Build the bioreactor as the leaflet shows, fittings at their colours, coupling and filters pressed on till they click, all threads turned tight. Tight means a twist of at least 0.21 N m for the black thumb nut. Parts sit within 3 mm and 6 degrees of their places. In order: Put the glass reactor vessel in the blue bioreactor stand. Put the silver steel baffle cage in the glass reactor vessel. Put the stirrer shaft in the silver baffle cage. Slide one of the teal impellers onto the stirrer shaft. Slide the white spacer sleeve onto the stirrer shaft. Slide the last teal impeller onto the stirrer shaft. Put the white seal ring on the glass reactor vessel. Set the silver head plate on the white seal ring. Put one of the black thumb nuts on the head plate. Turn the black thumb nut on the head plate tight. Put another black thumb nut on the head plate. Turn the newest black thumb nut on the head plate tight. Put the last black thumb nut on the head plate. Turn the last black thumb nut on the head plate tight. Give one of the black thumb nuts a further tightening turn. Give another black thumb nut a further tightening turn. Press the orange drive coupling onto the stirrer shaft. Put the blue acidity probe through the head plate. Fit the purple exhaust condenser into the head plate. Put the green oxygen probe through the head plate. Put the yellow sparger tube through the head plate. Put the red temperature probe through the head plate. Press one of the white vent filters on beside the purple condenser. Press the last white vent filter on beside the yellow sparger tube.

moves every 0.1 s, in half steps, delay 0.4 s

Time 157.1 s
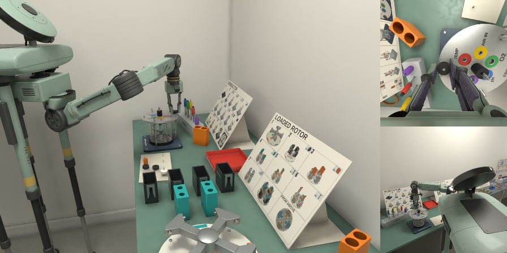C521 R482611601500600500401500484027e442559520

R498502502500450500510e510522498
R498502502500400500500
R500502500500378500500
R502500500500378500500
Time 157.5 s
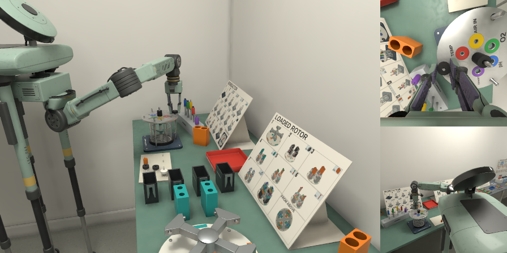C521 R482611601500600500400500506027e441557520

R500500500500378500500
R500500500500380500500
R500500500500380500500
R500500500500378500500
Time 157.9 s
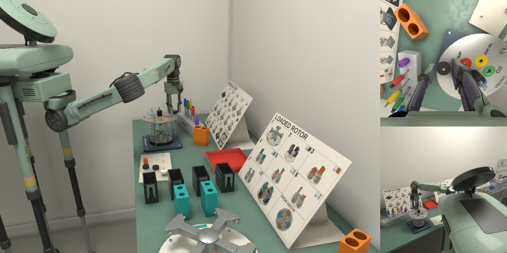C521 R481611601500600500418500443037e443562520

R500500500500376500500
R500500500498380500500e504512502
R500500500500378500500e500500500
R500500500500378500500
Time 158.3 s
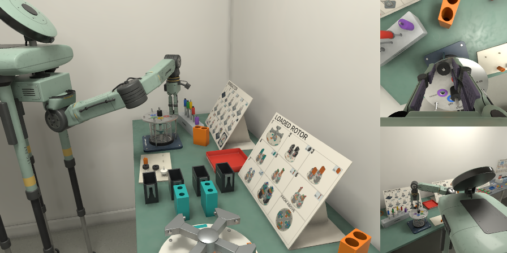C521 R481611601500600500492500400037e446567520

R500500500500380500500e502506500
R500502500500380500500e498496498
R500500500500378500500
R500500500500380500500e502506500
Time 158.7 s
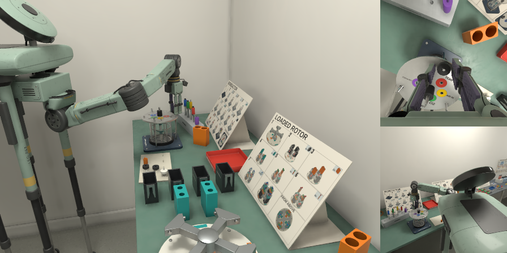C521 R481611601500600500572500431037e447570520

R500500500500376500500e498496498
R500500500500378500500
R498500500500378500500e502508500
R500502500500378500500e498494500
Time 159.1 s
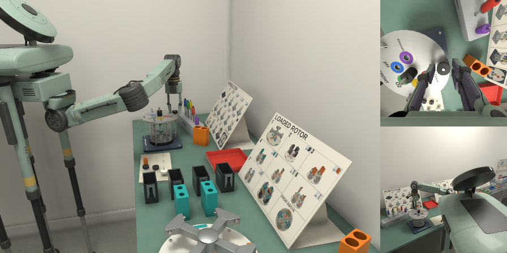C521 R481611601500600500599500510037e447571520

R502500500500378500500
R500498500500378500500
R500500500500378500500e500498500
R500500500500378500500e496490496
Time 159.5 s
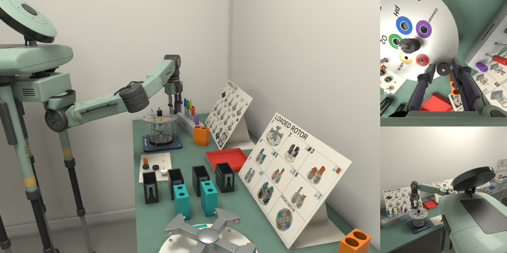C521 R481611601500600500556500583037e447572520

R500498500500380500500
R500500500500386500500
R500502500500426500500
R500502500500478500484
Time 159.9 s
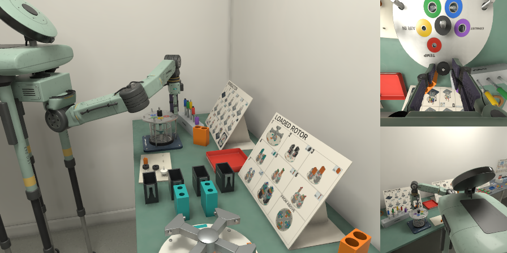C521 R482611601500600500471500596037e447572520

R500500500500544500500
R500500500500594500500
R500500500500620500500
R498500500500622500500
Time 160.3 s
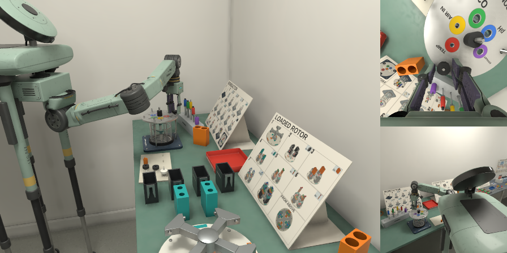C521 R481611601500600500419500559037e448573520

R498500502500624500500
R498500502500622500491
R498500502500622500500
R500500502500624500500
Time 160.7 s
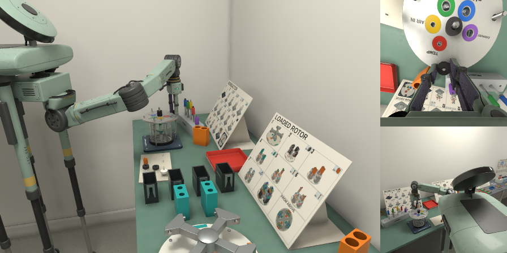C521 R482611601500600500473500596027e447571520

R500500502500622500500
R500500502500624500500e496490502
R500500502500626500500
R500500502500622500500e502504500
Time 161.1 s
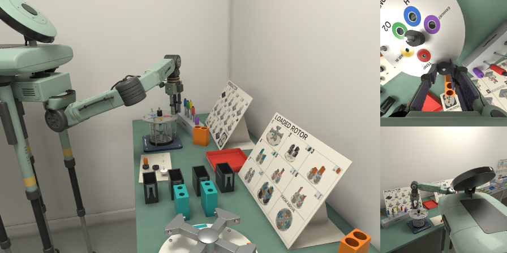C521 R481611601500600500557500582027e445565519

R500500502500624500500
R502500502500624500500e502504500
R502500502500624498500e502504502
R502500502500624498500e500502500
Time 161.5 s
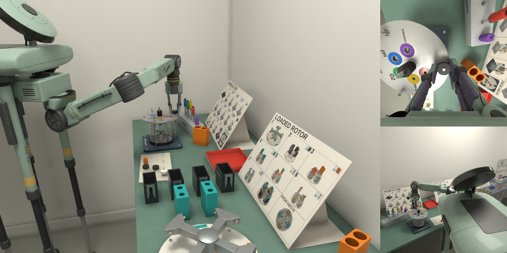C521 R481611601500600500600500507026e443561520

R502500502500622500500e502504500
R502500500500626500500
R502500500500626498500e502504500
R502500500500624498500
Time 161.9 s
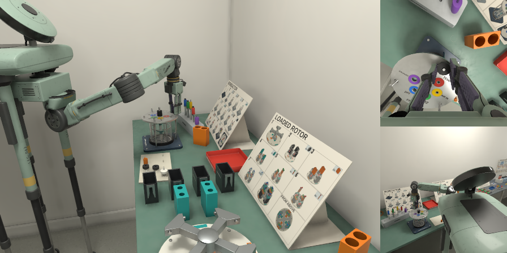C521 R481611601500600500568500427026e444562520

R502500500500624500500e500500500
R502500500500624500500e500500500
R500500500500624500500e498498500
R500500500500624500500e502504502
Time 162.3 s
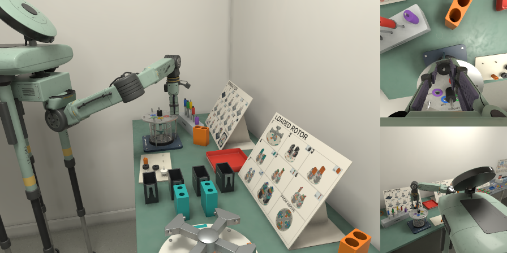C521 R481611601500600500485500401026e444562520

R500500498500624500500
R500500498500616500500
R500500500500576500500
hold
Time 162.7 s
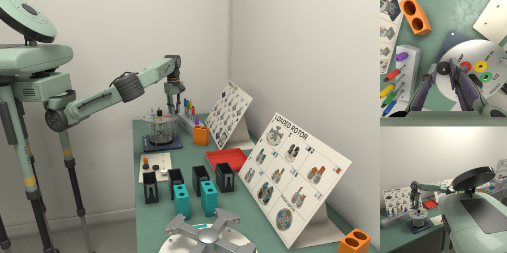C521 R481611601500600500414500449026e443561520

hold
R498500500500500500500
hold
R498500500500492500510e504510498
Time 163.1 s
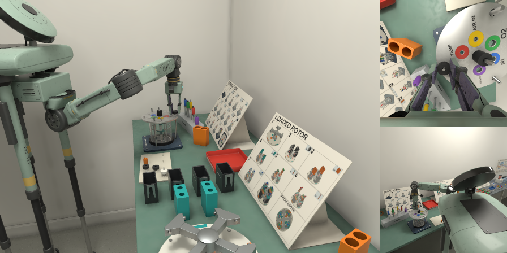C521 R482611601500600500401500513026e442558520

R498500500500450500500
R498500500500404500500
R500500500500382500500
R502500500500378500500
R500500500500378500500
R500500500500376500500
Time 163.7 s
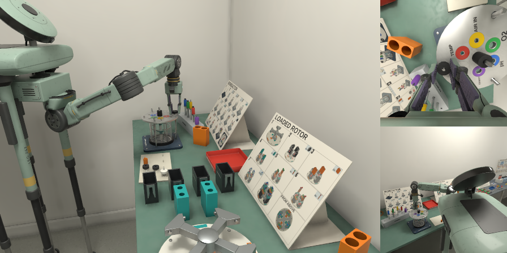C521 R481611601500600500400500499030e443560520

R500500500500374500500
R500500500500376500500e512530504
R500500500500378500500e506516502
R500502500500376500500e500498502
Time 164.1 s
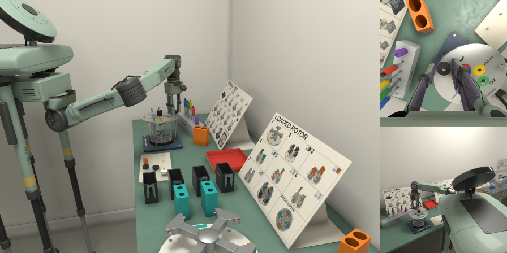C521 R481611601500600500435500424037e445566520

R500500500500376498500
R500500500500376498500e502506500
R500500500500378500500e498496498
R500500500500378500500
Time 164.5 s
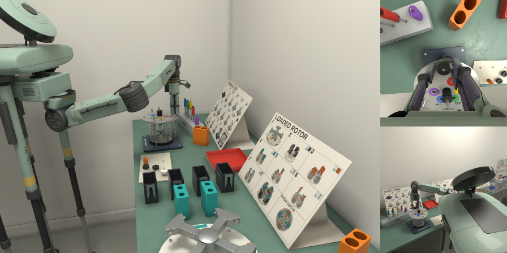C521 R481611601500600500520500402037e447571520

R500500500500378500500
R500500500500374500500e498496498
R500500500500378500500
R500498500498376500500
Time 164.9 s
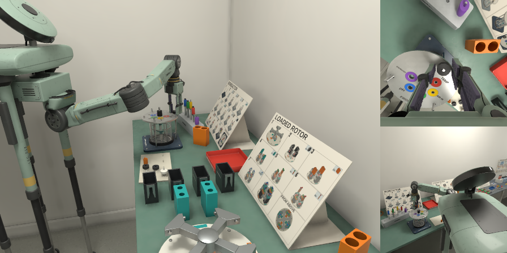C521 R481611601500600500589500454037e447571520

R500500502500378500500e498494500
R500500500500376500500
R500500498500376500500e500500498
R500502500500376500500e498494500
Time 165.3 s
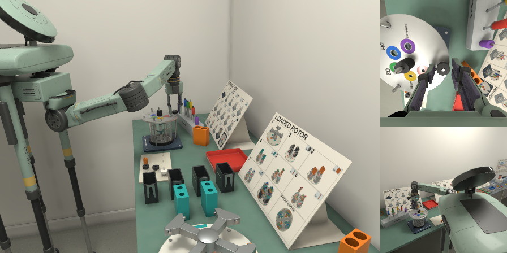C521 R481611601500600500591500541037e447571520

R502500500500376500500
R500498500500376500500
R500500500500374500500
R500502500500386500500
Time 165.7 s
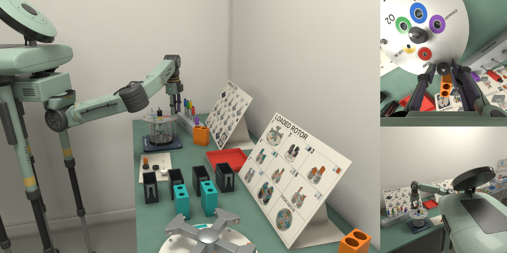C521 R481611601500600500527500596037e447572520

R498502500500428500500
R500500500500478500484
R500500500500544500500
R500500500500594500500
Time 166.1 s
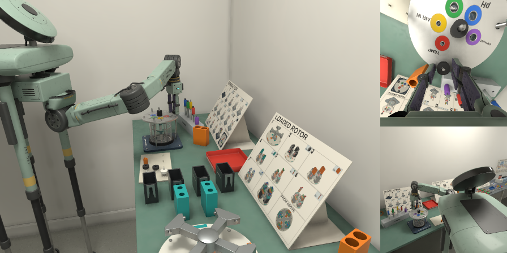C521 R482611601500600500441500580037e448574520

R500500500500620500500
R498500500500626500500
R498500502500626500500
R498500502500622500500
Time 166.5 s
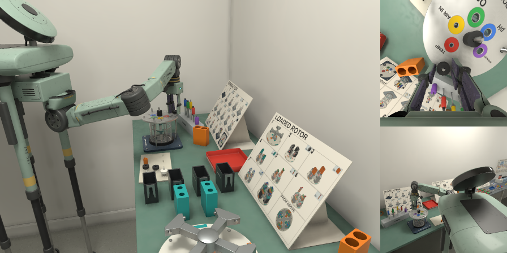C521 R481611601500600500426499568033e448575520

R500500502500624500492
R500500502500624500500e486462500
R500500502500624500500
R500500502500626500500
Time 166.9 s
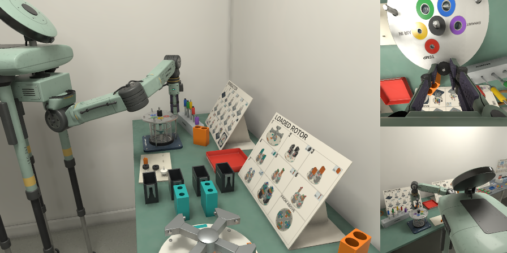C521 R482611601500600500504500600027e447570520

R500500502500624500500e498496500
R500500502500624500500
R500500502500624500500e502506500
R502500502500624500500e502504500
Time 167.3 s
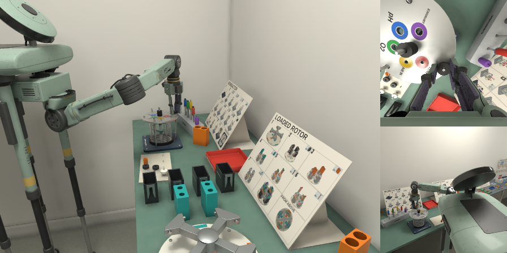C521 R481612601500600500580500559026e444563520

R502500502500624498500e502504500
R502500502500624498500e500502500
R502500502500626498500e498496500
R502500500500626498500e502502500
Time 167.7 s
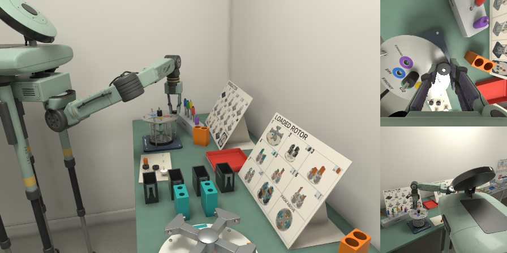C521 R481612601500600500597500475026e443561520

R502500500500622500500
R502500500500622500500e502504502
R502500500500622500500e500502502
R500500500500624500500e498496502
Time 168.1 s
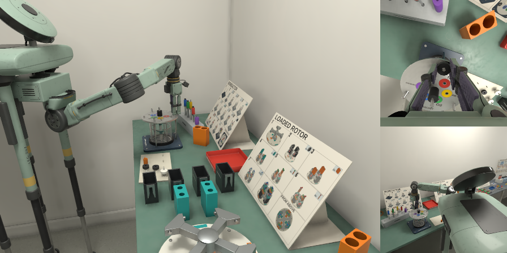C521 R481612601500600500540500408026e444562520

R500500500500622500500e500500500
R500500500500626500500
R500500500500624500500
R500500500500616500500e488472504
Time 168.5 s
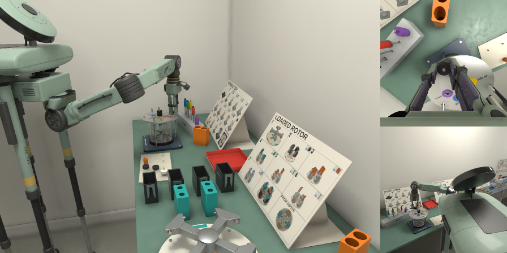C521 R481612601500600500454500411026e444562520

R500500500500576500500
hold
R500500500500504500500
hold
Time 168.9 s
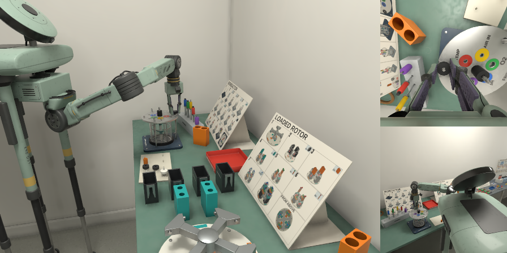C521 R481612601500600500402500479026e442559520

R498500500500492500510
R498500500500450500500
R500498500500406500500
R502500500500380500500
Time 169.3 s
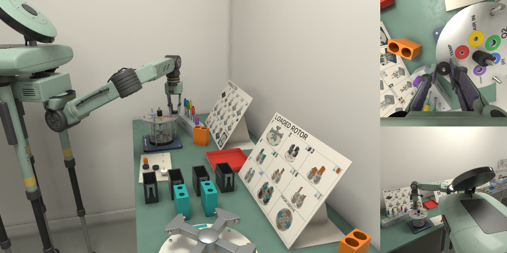C521 R482612601500600500401500512026e441557520

R500500500500378500500
R500502500500376500500
R500500500500374500500
R500500500498378500500e514534504
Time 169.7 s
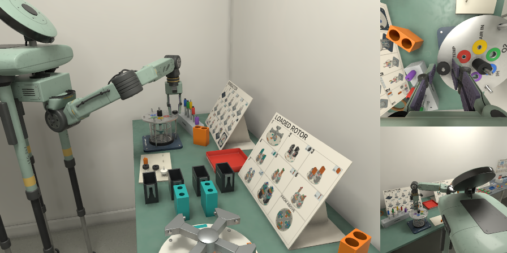C521 R481612601500600500402500478037e442560520

R500500500500376500500
R500500500500376500500
R500500500500376500500
R498500502500376500500e500498502
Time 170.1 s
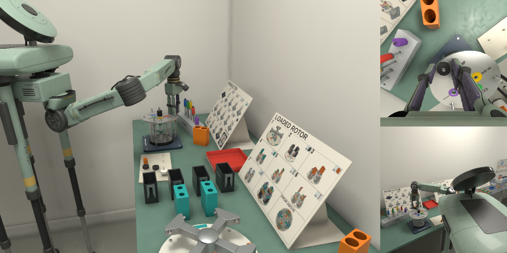C521 R481612601500600500455500411037e445566519

R500500500500376500500
R500500498500376498500e500502498
R500502500500376500500e498494498
R500500500500376500500
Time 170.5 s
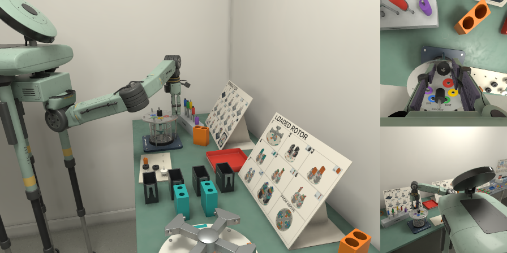C521 R481612601500600500541500409037e447572520

R500498500500378500500
R500502500500378500500e498496500
R502500500500378500500
R500498500500376500500
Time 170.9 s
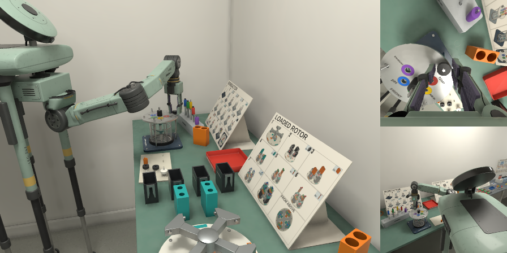C521 R481612601500600500597500476037e447571520

R500500502500374500500e500496502
R500502500500378500500e496488498
R500500498500378500500
R500500500500378500500e500500500
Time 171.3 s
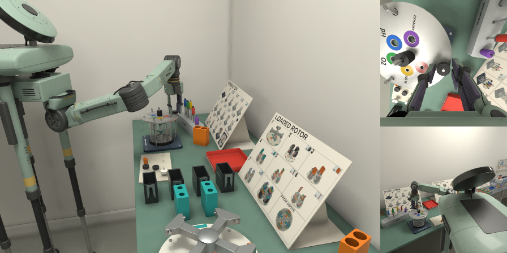C521 R481612601500600500581500558037e447571520

R500500500500378500500e498494500
R500498500500376500500
R500500500500386500500
R500502500500426500500
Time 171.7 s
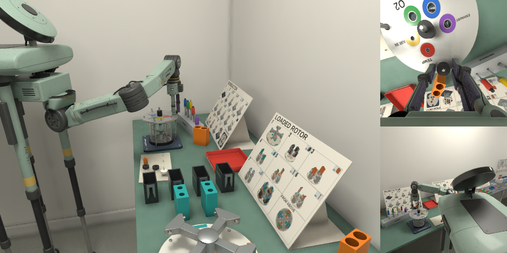C521 R481612601500600500504500600037e447572520

R500500500500476500484
R500500500500544500500
R500500500500594500500
R500500500500620500500
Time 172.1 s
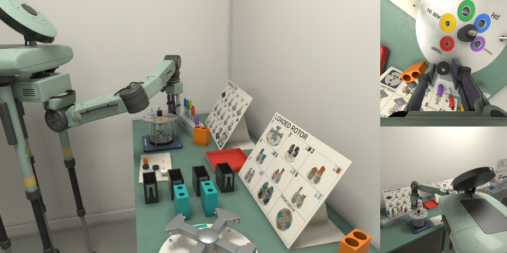C521 R481611601500600500427499569037e448573520

R500500500500626500500
R500500500500626500500
R500500500500622500500
R500500502500622500492
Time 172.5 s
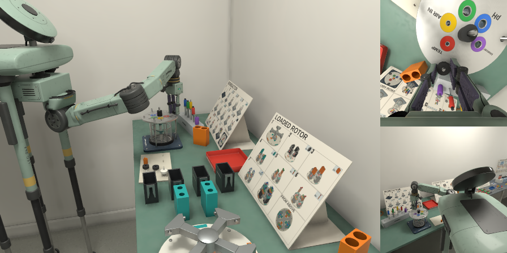C521 R482612601500600501442499581028e447572520

R500500502500624500500
R500500502500624500500
R500500502500624500500e496490500
R500500502500622500500
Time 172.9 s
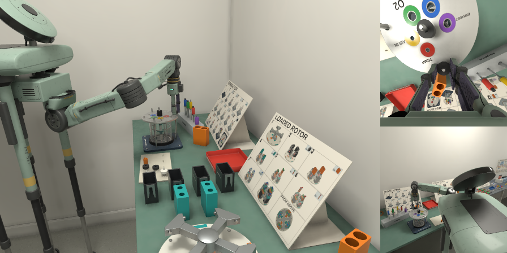C521 R482612601500600500527500596027e445567519

R500500502500624500500e502506498
R500500502500624500500
R500500502500624500500e504508500
R500500502500622500500e502504500
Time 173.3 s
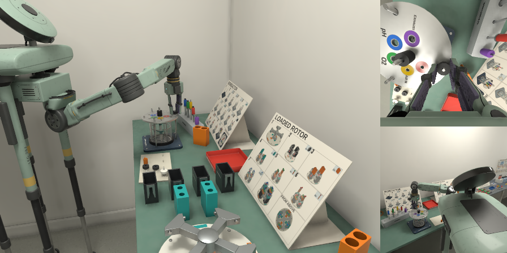C521 R481612601500600500592500539027e443562520

R500500502500624500500e498496500
R502500502500624500500e500500502
R502500502500626500500
R502500502500622500500e502506500
